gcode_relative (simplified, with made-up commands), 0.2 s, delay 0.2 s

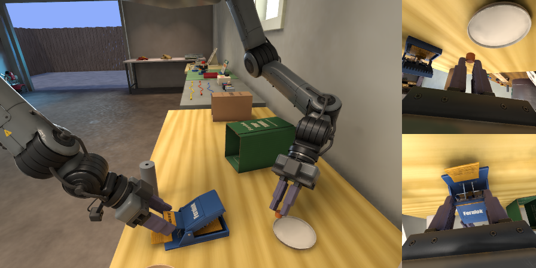R 83 -211 57, 51 45 -73, -66 75 0, 54. L 321 -77 73, -20 -64 -74, 95 -30 0, 15. Base. Camera 343 -511 447, -43 81 -40, 89 46 -3

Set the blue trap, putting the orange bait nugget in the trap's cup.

T1 G91 G1 X-0.5 Y-0.2 Z-9.0 A2.8 B-3.3 C-0.1 S43.6
T2 G91 G1 X-23.7 Y-1.8 Z2.9 A-0.9 B0.6 C-7.9 S12.8
